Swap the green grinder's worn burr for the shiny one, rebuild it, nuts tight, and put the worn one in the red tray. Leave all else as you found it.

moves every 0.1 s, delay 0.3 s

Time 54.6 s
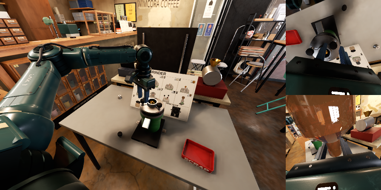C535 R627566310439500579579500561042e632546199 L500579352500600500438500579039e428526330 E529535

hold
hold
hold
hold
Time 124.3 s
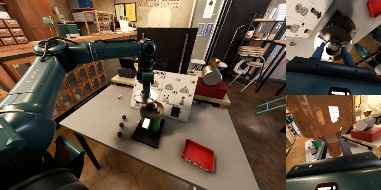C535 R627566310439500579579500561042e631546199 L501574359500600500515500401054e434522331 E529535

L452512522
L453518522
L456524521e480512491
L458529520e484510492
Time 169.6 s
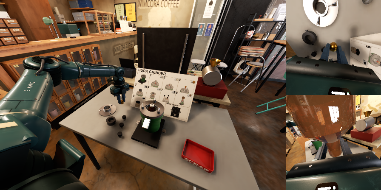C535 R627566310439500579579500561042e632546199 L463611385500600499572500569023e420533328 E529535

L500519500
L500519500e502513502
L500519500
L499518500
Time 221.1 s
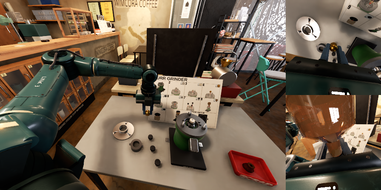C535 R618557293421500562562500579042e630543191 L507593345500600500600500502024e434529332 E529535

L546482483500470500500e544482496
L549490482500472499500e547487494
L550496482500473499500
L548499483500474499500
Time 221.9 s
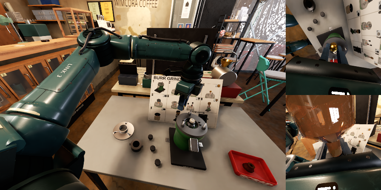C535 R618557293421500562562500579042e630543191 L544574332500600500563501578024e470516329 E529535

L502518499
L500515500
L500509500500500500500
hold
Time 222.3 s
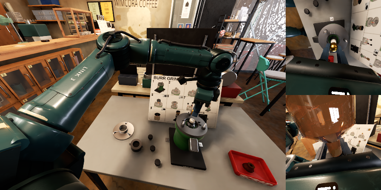C535 R618557293421500562562500579042e630543191 L555578328500600500547500588024e481517326 E529535

hold
hold
hold
hold
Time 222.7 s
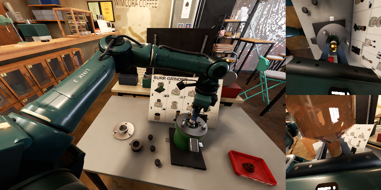C535 R618557293421500562562500579042e630543191 L555583328500600500547500588024e481519327 E529535

hold
L500500500
L501502500
L501504500
L500505500
L500505500
L500505500
L499505500
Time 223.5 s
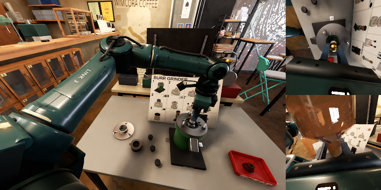C535 R618557293421500562562500579042e630543191 L556584328500600500547500588024e482520327 E529535

L499505501
L500500500500500500500
hold
hold
hold
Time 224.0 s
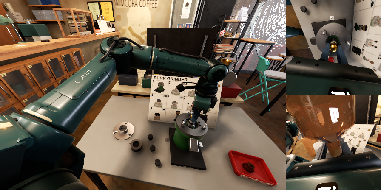C535 R618557293421500562562500579042e631543191 L556585328500600500547500588024e482520327 E529535

hold
hold
L499500501500523500500
L499500501500546500500
L499500501500553500500e499508503
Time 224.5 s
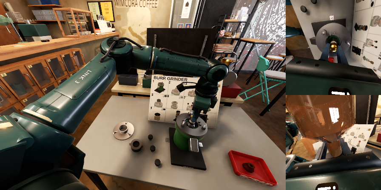C535 R618557293421500562562500579042e630543191 L556585328500600500547500588024e482520327 E529535

L500500501500554500500
L500500501500554500500e499506502
L500500502500554499500
L500500502500555499500
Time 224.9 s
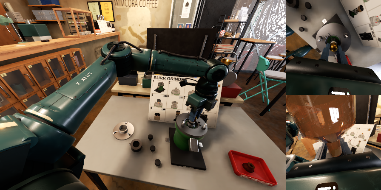C535 R618557293421500562562500579042e630543191 L556585328500600500591500542024e481523328 E529535

L501501502500555499500e500505501
L501501502501554499500
L502501502501554499500
L502501502500554499500
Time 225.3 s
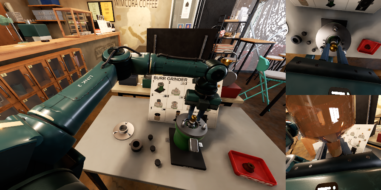C535 R618557293421500562562500579042e631543191 L555585328500600499592500461024e481527329 E529535

L502501501500554499500e500504501
L502501501500555499500
L502501501500555499500
L502501500500554499500e500505501
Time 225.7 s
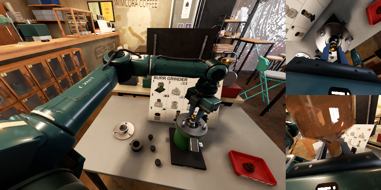C535 R618557293421500562562500579042e631543191 L555585328499600500534500406024e481529330 E529535

L502501500500554499500
L502501500500555499500
L502501500500555499500e501505501
L502501499500555499500
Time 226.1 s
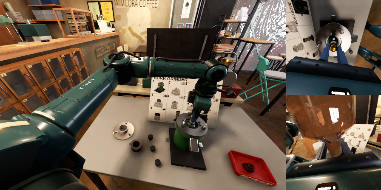C535 R618557293421500562562500579042e631543191 L555585328499600500453500412024e481531330 E529535

L502502499500555500500e500504500
L502502499499555500500
L501502499499554500500e500503500
L501502499500554499500
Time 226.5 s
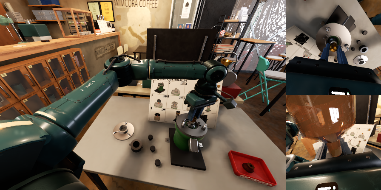C535 R618557293421500562562500579042e631543191 L556586328500600500403500476024e481534330 E529535

L501502499500555499500
L500502499500555500500e500502500
L500502499500551500500
L500502499500532500500
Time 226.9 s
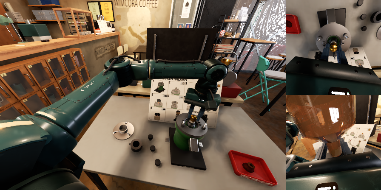C535 R618557293421500562562500579042e630543191 L556585328500600500417500555024e481534331 E529535

hold
hold
hold
L500500500500500500500
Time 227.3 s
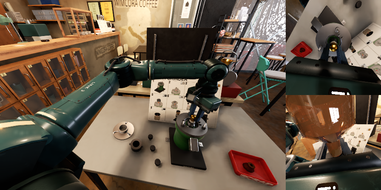C535 R618556293421500562562500579042e631543191 L556585328500600500462500592024e481535331 E529535

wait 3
L500501500500477500510
L499502500499454500500
L499502500499446500500e500497500
L500500500500446500500
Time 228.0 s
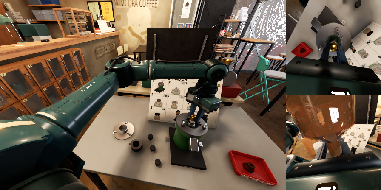C535 R618556293421500562562500579042e630543191 L556585328500600500458500591024e481535331 E529535

L500500500500446500500
L500500499500446500500e502495499
L500500500500446500500
L500499500500446500500
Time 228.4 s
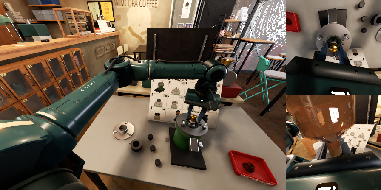C535 R618557293421500562562500579042e630543191 L556586328500600500405500532034e481534331 E529535

L500500500499446500500e502495499
L500500500499446500500
L500499500500446500500
L499500500500446501500
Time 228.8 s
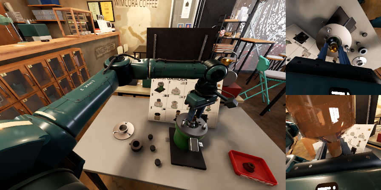C535 R618556293421500562562500579042e630543191 L556585328500600500412500452034e481533330 E529535

L500500500500446501500e501493498
L500500500500446500500
L500500500500447500500
L499500500499447500500e500494499
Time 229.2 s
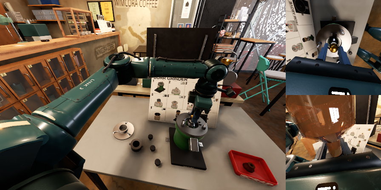C535 R618556293421500562562500579042e631543191 L556585328500600500476500403034e481531330 E529535

L500500500500446500500
L500500499500446500500
L500500499500446500500
L499499501500446500500e500491498
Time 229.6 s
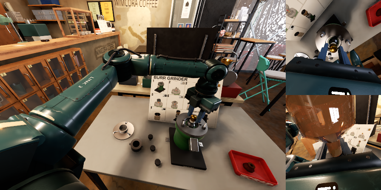C535 R618556293421500562562500579042e630543191 L556585328500600500554500416034e481529329 E529535

L500499500500446500500
L500500499500446500500
L500501500500446500500e500493498
L500500500500446500500
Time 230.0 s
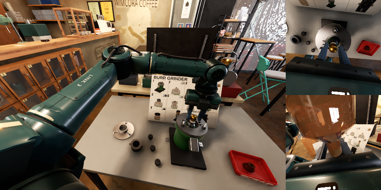C535 R618556293421500562562500579042e630543191 L556585328500600500598500483034e481526329 E529535

L500499500500446500500
L500500500500451500481e500492497
L499500500
L500499499500503500500
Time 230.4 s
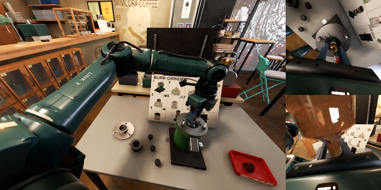C535 R618557293421500562562500579042e630543191 L556585328500600500579500561034e481523328 E529535

L500500500500529500500
L500500500500546500500
L500500500500552500500e498508503
L500499500500553499500
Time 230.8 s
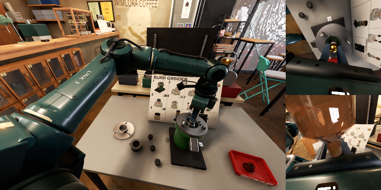C535 R618556293421500562562500579042e630543191 L556585328500600500564500577024e482521327 E529535

L500499500500554500500e498506502
L500500500500554500500
L501500500500553500500e500505501
L500499500500553500500
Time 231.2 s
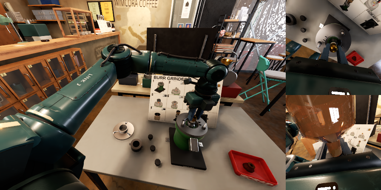C535 R618557293421500562562500579042e630543191 L556585328500600500600500508024e481525329 E529535

L500499500500554500500
L500499500500554500500e500505501
L501499500500553500500
L501499500500553500500
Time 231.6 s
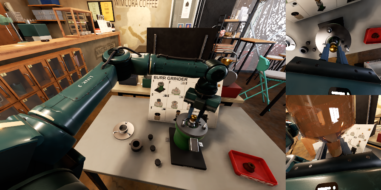C535 R618556293421500562562500579042e630543191 L556585328500600500574500433024e481527329 E529535

L501499500500554500500e499504501
L501499500500554499500
L501499500500553499500e499503501
L501499500500553500500
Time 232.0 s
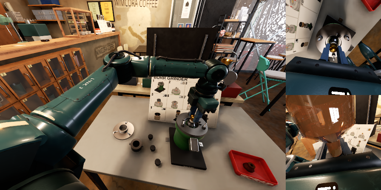C535 R618556293421500562562500579042e631543191 L556585328499600500512500401024e481530330 E529535

L501499500500554500500
L501499500500554500500e500502500
L501499500500553500500
L501499500500553500500
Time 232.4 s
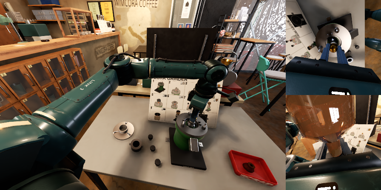C535 R618557293421500562562500579042e631543191 L556586328500600500429500430024e481532330 E529535

L501499501500554500500e500502500
L501499501500554500500
L501499501500553500500
L501499501500553499500e501501500
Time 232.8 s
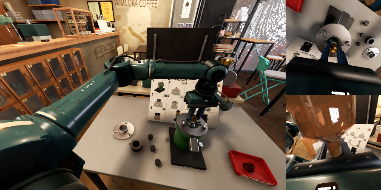C535 R618556293421500562562500579042e631543191 L556586328500600500400500504024e481534330 E529535

L501499501500554499500
L501499501500550499500
L501499501500531499500
hold
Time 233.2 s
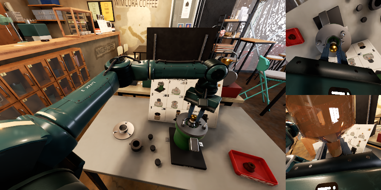C535 R618556293421500562562500579042e631543191 L556585328500600500435500576024e481534331 E529535

hold
hold
L500500500500500500500
hold
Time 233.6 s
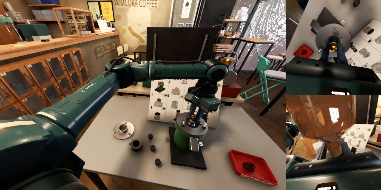C535 R618556293421500562562500579042e630543191 L556585328499600500468500595024e481536331 E529535

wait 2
L500500500500476499510
L501499501500453499500
L500500500500446500500e502495499
L500500499500446501500
L500499500500446500500
L500500500500445500500e499498500
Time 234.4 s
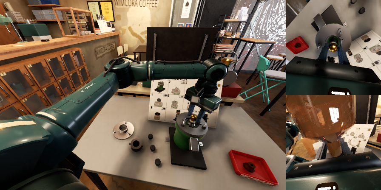C535 R618556293421500562562500579042e630543190 L556585328501600500437500578034e481536331 E529535

L499501500500445500500
L500500500500446500500e501494499
L500500500499446500500
L500499500499445500500
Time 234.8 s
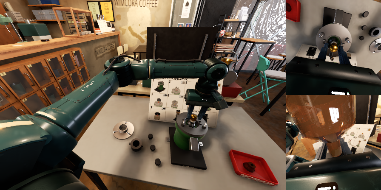C535 R618556293421500562562500579042e630543190 L556585328500600500400500506034e481534330 E529535

L500500500500445500500e501494499
L500500500500446500500
L500499499500446500500
L499500500500445501500
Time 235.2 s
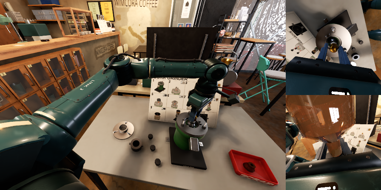C535 R618556293421500562562500579042e630543190 L556585328500600500428500430034e481533330 E529535

L500500500500445500500e500494499
L500500500500445500500
L499500500500446500500
L500500500499446500500e499495499
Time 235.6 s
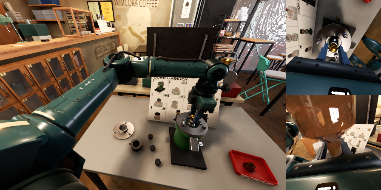C535 R618556293421500562562500579042e630543191 L556585328500600500493500400034e481531330 E529535

L500500500499445500500
L500500500500445500500e500492498
L500500500500446500500
L500499500500446500500
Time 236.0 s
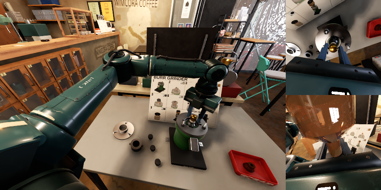C535 R618556293421500562562500579042e630543191 L556585328500600500569500427034e481529330 E529535

L500500500500445500500e500492498
L500500500500445500500
L500500499500446500500
L500500500500451500481e501492497
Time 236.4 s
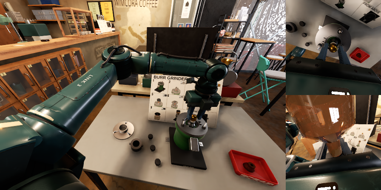C535 R618556293421500562562500579042e630543191 L556585328500600500599500513034e481526329 E529535

hold
L500499500500503500500
L500500500500529500500
L500500500500546500500
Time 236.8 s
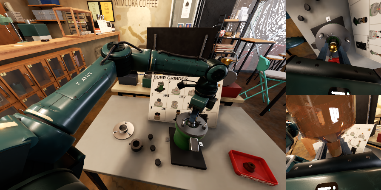C535 R618556293421500562562500579042e630543190 L556585328500600500560500580031e481522328 E529535

L500500500500552500500
L500500500500553500500e498506502
L500500501500553499500
L500500501500554499500
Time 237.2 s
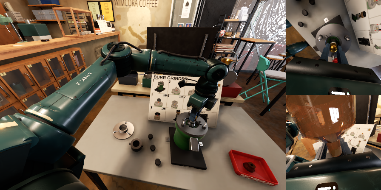C535 R618556293421500562562500579042e630543191 L556585328500600500583500556024e481524328 E529535

L501500501500554500500e499505501
L501500501500553499500
L501500501500553499500
L501500501500554499500e500504501
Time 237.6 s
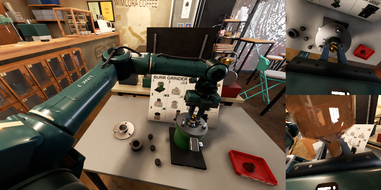C535 R618556293421500562562500579042e630543191 L556585328500600500597500478024e481528329 E529535

L501500501500554499500
L501500501500553499500
L501500501500553499500e500504501
L501500500500553500500
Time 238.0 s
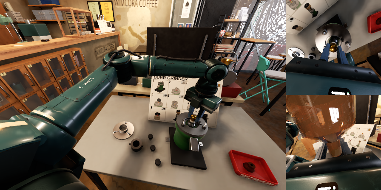C535 R618556293421500562562500579042e631543191 L556585328500600500550500414024e481530330 E529535

L501500500500554500500
L501500500500554499500e500504501
L501500500500553499500
L501500500500553500500
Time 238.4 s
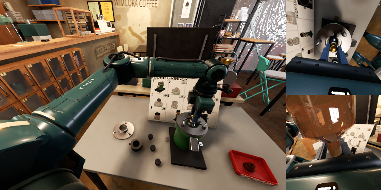C535 R618556293421500562562500579042e631543191 L556585328499600500472500404024e481532330 E529535

L501500500500554500500e500503500
L501500500500554500500
L501500500500554500500
L501500500500554499500e501500500
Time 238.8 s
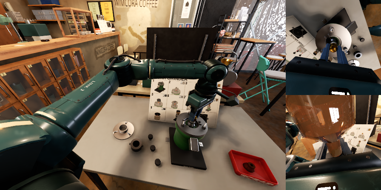C535 R618556293421500562562500579042e631543191 L556585328500600500411500454024e481534330 E529535

L501500500500553499500
L501500500500553499500
L500500500500554499500
L500500500500550499500
